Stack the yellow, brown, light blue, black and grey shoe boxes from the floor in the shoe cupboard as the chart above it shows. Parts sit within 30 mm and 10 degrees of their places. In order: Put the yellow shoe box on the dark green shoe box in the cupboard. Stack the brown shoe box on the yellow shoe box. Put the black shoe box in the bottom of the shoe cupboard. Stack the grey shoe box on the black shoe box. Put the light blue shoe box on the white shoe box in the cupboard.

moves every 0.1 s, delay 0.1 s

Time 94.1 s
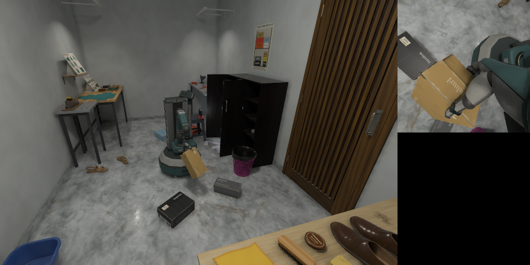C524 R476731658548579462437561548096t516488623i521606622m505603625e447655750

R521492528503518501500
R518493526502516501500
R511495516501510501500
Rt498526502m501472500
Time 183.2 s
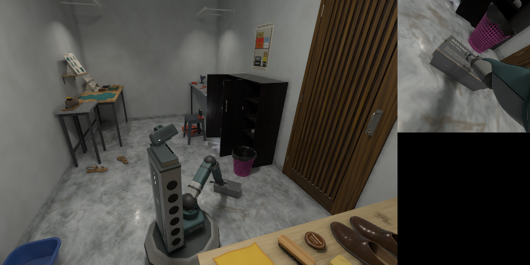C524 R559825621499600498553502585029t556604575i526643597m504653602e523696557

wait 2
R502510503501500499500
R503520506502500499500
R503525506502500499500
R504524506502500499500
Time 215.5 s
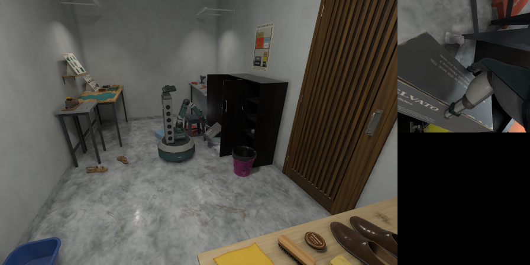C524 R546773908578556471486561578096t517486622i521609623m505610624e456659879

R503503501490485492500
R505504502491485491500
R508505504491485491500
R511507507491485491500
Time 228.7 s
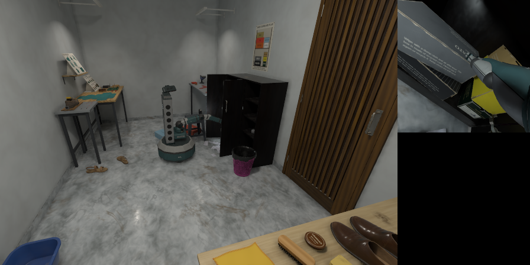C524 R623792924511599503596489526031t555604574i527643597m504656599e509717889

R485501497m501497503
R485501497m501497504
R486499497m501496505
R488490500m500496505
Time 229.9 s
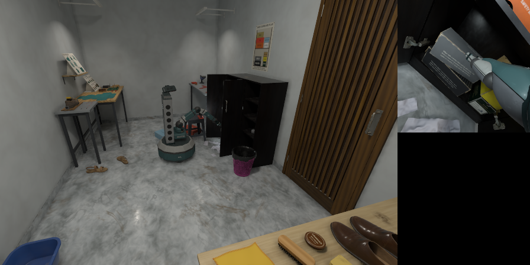C524 R594789934515599506592484535030t555604574i527643597m505654602e494690892

R470504515501496499500
R478503511500497500500
R487502508500498500500
R493501505
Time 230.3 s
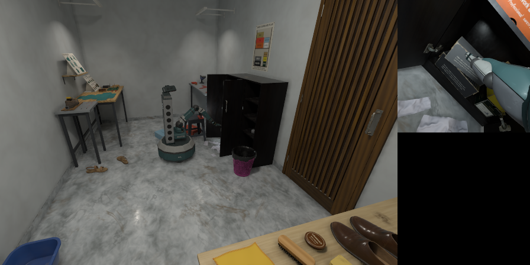C524 R581790940517598508589481541030t555604574i527643597m505654602e489685894

R496500502
R498500501500500500500
hold
hold
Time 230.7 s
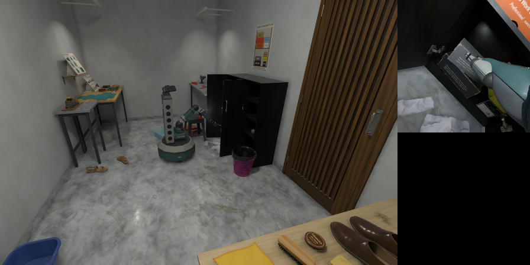C524 R579791941517598508589481542030t555604574i527643597m505654602e488684894

hold
R504517510501499497500
R507533521503497494500
R507541525504497493500
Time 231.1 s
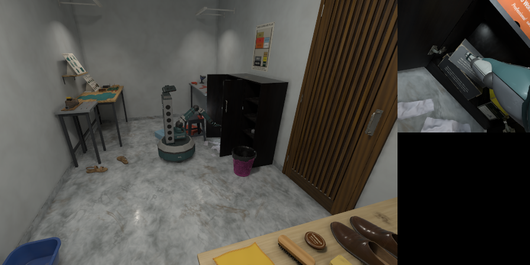C524 R580795944520598509588478543030t555604574i527643597m505654602e490686896

R506539526504497492500
R507538526504497492500
R509533524503497493500
R511524520502498495500
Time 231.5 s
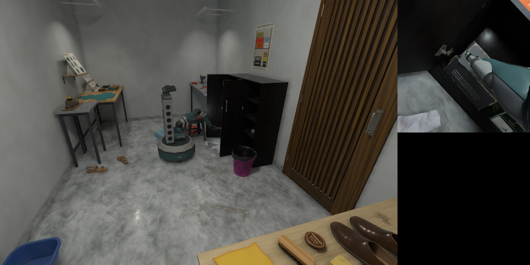C524 R584811955529594516583467545030t555604574i527643597m505654602e497701903

R513516516502499497500
R513510514
R512506513501499499500
R511502512
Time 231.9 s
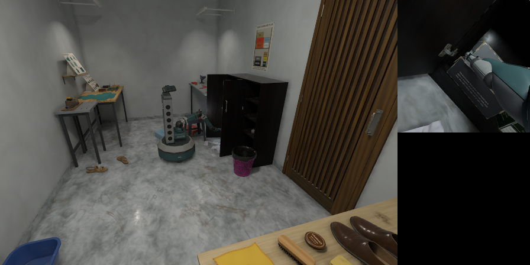C524 R590818962532593518581463546030t555604574i527643597m505654602e500713907

R509501511
R508500511
R507499511500499499500
R507500510m500501499
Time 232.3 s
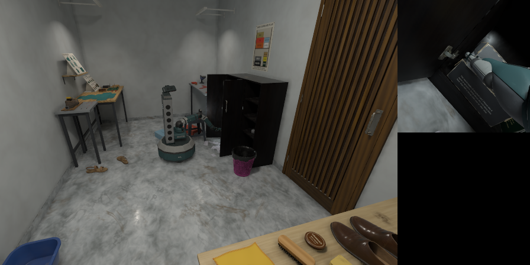C524 R594818967532593519580463547029t555604574i527643597m505653603e501718908

R508500510500499500500
R508500510m500501498
R505499508m499500500
R492496499m499500499
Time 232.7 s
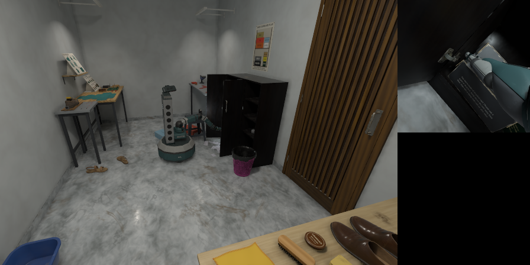C524 R597818971532593519580463548030t555604574i527643597m505654602e501723910

R479492488499500501500
R477485479498501502500
R480480473498502504500m501500500
R484474470497503505500
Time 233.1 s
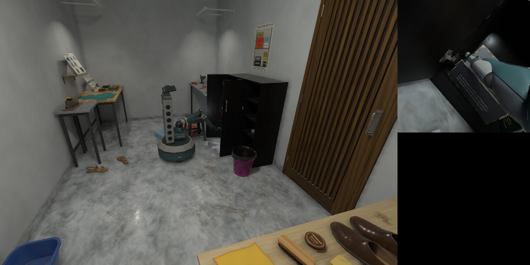C524 R589814965530594518581465548030t555604574i527643597m504654601e499714908

R487469468497503506500
R489467467497504506500
R489467467497504507500
R490471471497503506500
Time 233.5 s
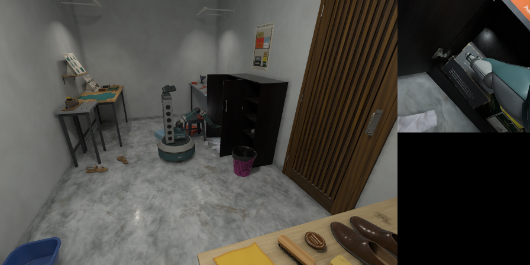C524 R583801952524596513585473544030t555604574i527643597m505653602e495697902

R491475475497503505500
R494483482498502504500
R496488489498501503500
R498494494
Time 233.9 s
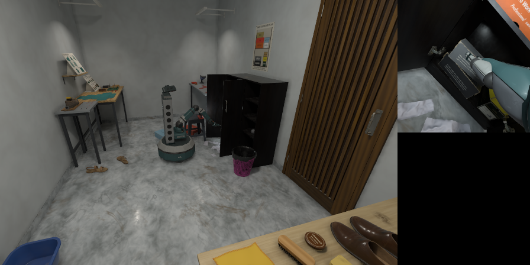C524 R580792943519598509588479542030t555604574i527643597m505653602e489686896

R499497497
R500499498
hold
hold
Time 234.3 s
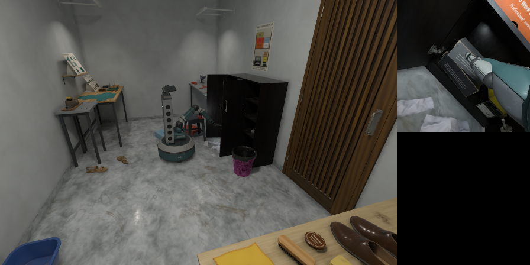C524 R579791941518598508589481542030t555604574i527643597m505653602e488684895

hold
Rt501500500i500497503m500499501
Rt503498501i499482512m500490509
Rt506496502i497458515m500466518
Rt505495504i497449506m500445512
Rt506495503i498460495m500448501
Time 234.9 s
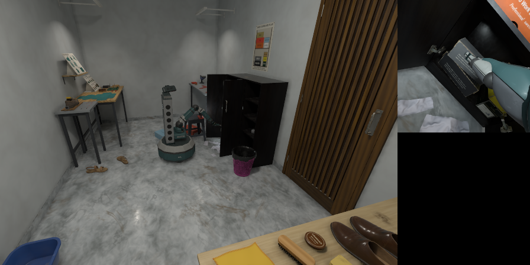C524 R579791941518598508589481542013t558602575i525621610m505639613e488684894

Rt505496502i499481494
Ri500492496m500489496
Rt501498502m500495496
hold
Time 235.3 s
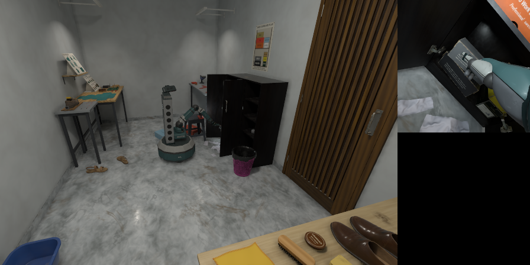C524 R579791941518598508589481542000t564597578i523582606m505587614e488684894

R492498492499501503500
R477494479497502507500
R466490470496503510500
R462489468495503512500
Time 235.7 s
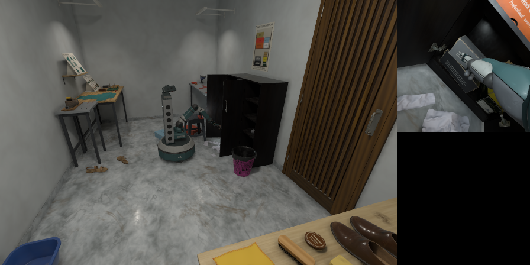C524 R575789937513599506590486541000t564596580i523580605m505584611e486680892

R461489467494503513500
R461490467494502512500
R460490468495503512500
R459490470495503513500
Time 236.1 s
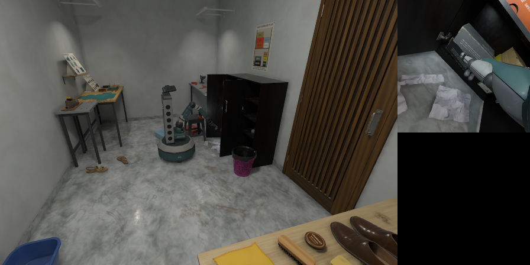C524 R557785923497600499593504538000t564596580i523580605m505584611e475670886

R459490470495503513500
R459489470495503513500
R458490471495503513500
R457490472495503513500
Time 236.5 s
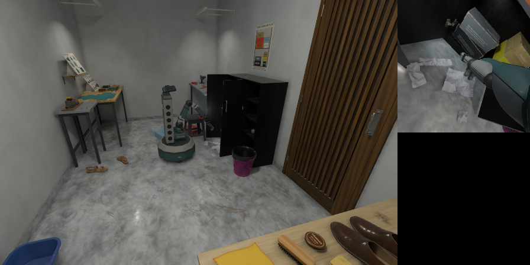C524 R539781910479598493592522532000t564596580i523580605m505584611e464662879

R457490473495503513500
R457490474496503514500
R466492480497502511500
R484496490498501506500
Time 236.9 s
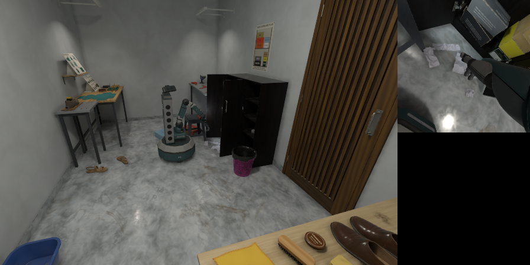C524 R520776899461591488588541526000t564596580i523580605m505584611e453658874

hold
R500500499
hold
B496500497
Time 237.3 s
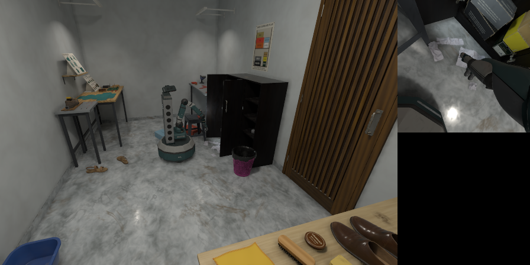C524 R515775896456589487586545525000t564596580i523580605m505584611e451657873

B485500490
B470501479
B456501470
B447502464
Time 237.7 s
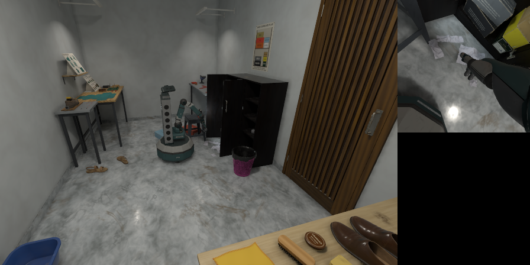C524 R510775891456589489586546522000t564596580i523580605m505584611e445657870

B444502462
R500500499 B446502463
B452501468
B464501475
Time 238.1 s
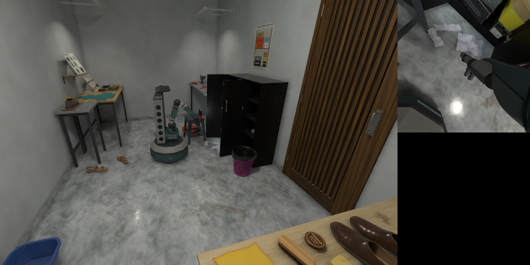C524 R490775875455589494588546512000t564596580i523580605m505584611e423657862

B479500485
R501500501 B495500492
B508500486
B518500470
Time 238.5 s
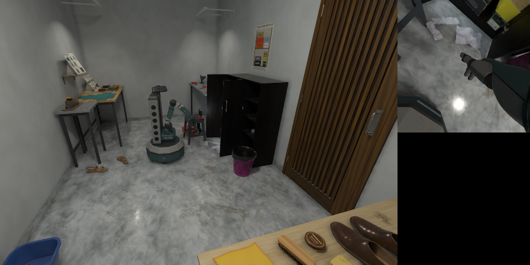C524 R481775869455589496589545508000t564596580i523580605m505584611e413657859

R500501499 B526499453
B532498441
B536498434
B537498433
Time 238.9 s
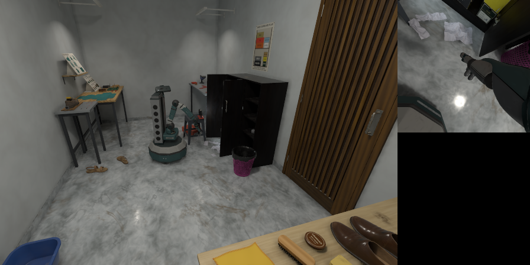C524 R492775856455589502589545497000t564596580i523580605m505584611e423657854

B535498436
B531498444
B524499457
B515499473
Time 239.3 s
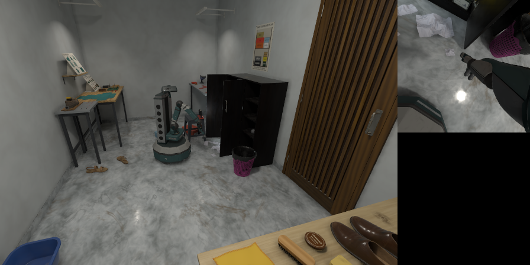C524 R505775834456589510587546480000t564596580i523580605m505584611e437657845

B506500491
R500499500 B505500507
B510500521
B518500533
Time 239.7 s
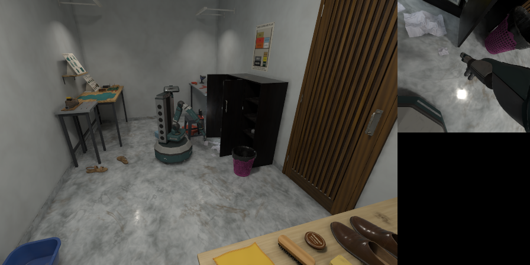C524 R509775829456589512586546477000t564596580i523580605m505584611e443657843

R500500501 B524501545
B530501556
B535502564
B539502571
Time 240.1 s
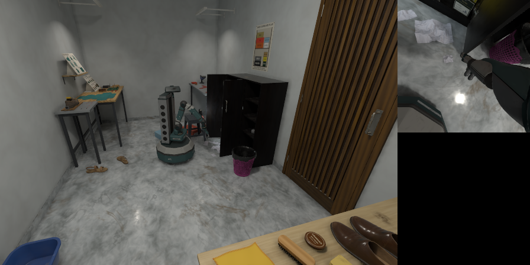C524 R520775840455589507588545487000t564596580i523580605m505584611e452657845

R500500501 B541503576
B542503577
B541503575
B540503572
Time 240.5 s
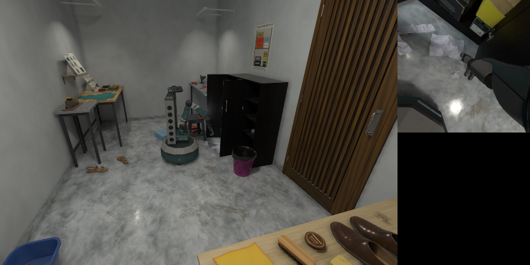C524 R537775863455589496589546507000t564596580i523580605m505584611e469657853

R500500500 B537503568
B534502560
B528502550
B522501540
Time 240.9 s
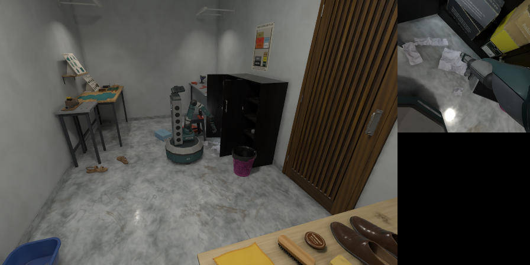C524 R548775886456589487585546525000t564596580i523580605m505584611e484657863

R500500500 B515501528
R500500499 B509501514
hold
hold
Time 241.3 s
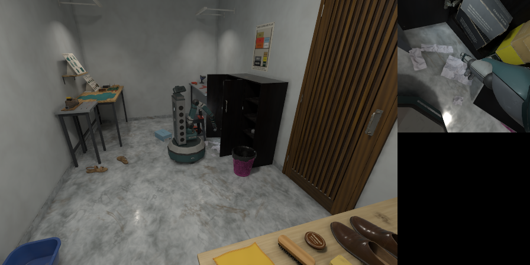C524 R552775898458589483583546533000t564596580i523580605m505584611e490657869

hold
R501500500
hold
hold
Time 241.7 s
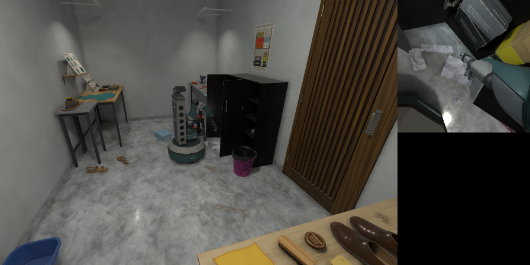C524 R552775897458589483583546533000t564596580i523580605m505584611e490657869

hold
R515502507503500493500 B500500500
R529504515505499487500
R535505518506499484500
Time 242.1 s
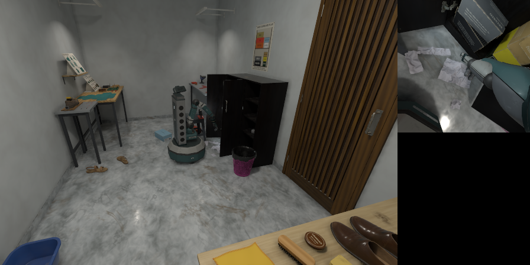C524 R557776899464592486586539534000t564596580i523580605m505584611e491657869

R535505518507499483500
R535505518507499483500
R535506518507499483500
R535506518507499483500
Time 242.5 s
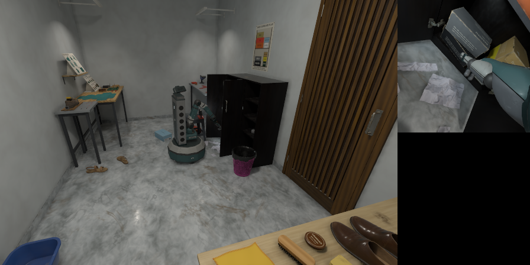C524 R573778907486599494591515538000t564596580i523580605m505584611e496659872

R534506518507499484500
R534506519507499483500
R535506519507499483500
R535507519507499483500
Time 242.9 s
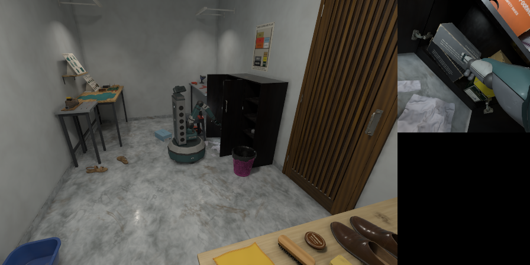C524 R588781916510599504591489539000t564596580i523580605m505584611e505663876

R534507519508500484500
R530506517507500485500
R525505514505499487500
R518504510504499491500
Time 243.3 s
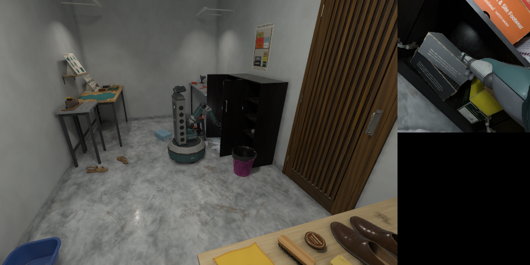C524 R603783923531594514586466538000t564596580i523580605m505584611e515671881

R511503506503500494500
R506501503
R503501502501500498500
hold
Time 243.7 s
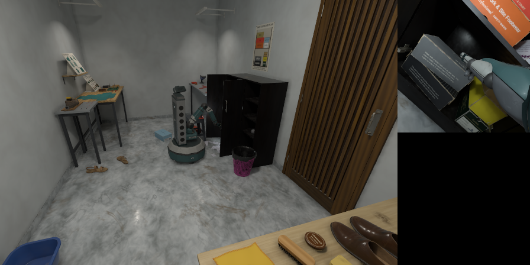C524 R608784926538591517583458537000t564596580i523580605m505584611e520675883

hold
hold
R518502506501500497500
R537504512502501494500
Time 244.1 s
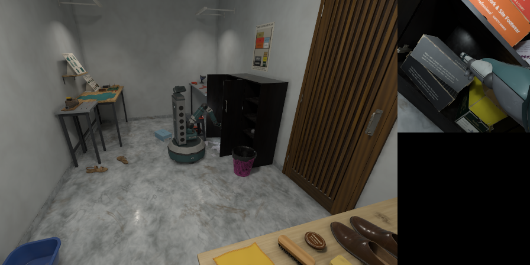C524 R609784926539590517583457537000t564596580i523580605m505584611e521675883

R544505514503501494500
R544503514503501494500
R543503513502501495500
R542502512501501496500
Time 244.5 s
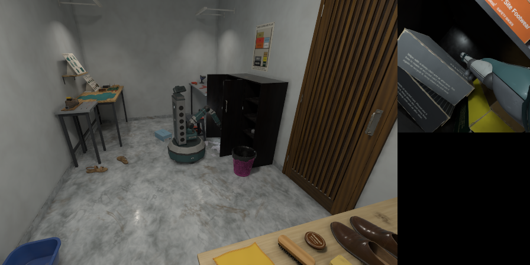C524 R628786933547586520579449534000t564596580i523580605m505584611e530685886

R541501512
R541501512501501498500
R541500512
R541500511
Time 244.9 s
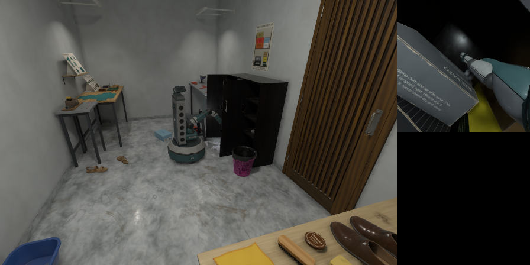C524 R645787938549585520578447533000t564596580i523580605m505584611e537697889

R541500511
R541500511501501499500
R541500511
R538501510
